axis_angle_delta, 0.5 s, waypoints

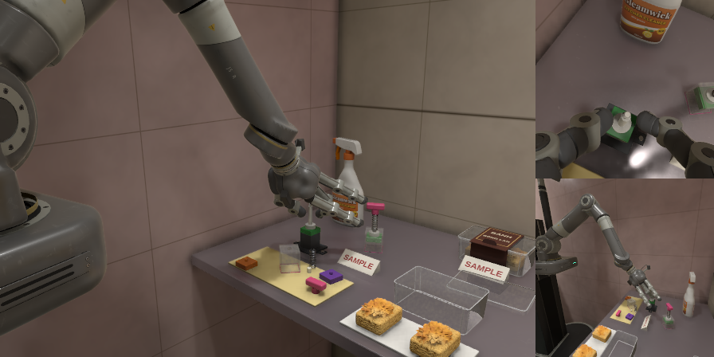R 755 -28 101, 63 2 -77, 13 -99 8, 23, tips 0 -24 176, 30 123 158, 0 23 178, -30 124 158. Camera -133 -489 454, 81 53 -26, 54 -84 -2

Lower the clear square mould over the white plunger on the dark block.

position: -6.6 -0.6 -0.3; rotation: 0.16 0.21 -0.96 34.2; gripper: 6.2; thumb: 0.0 -2.0 0.0; index: 0.0 0.1 -0.1; middle: 0.0 1.9 0.0; ring: 0.0 0.1 -0.1
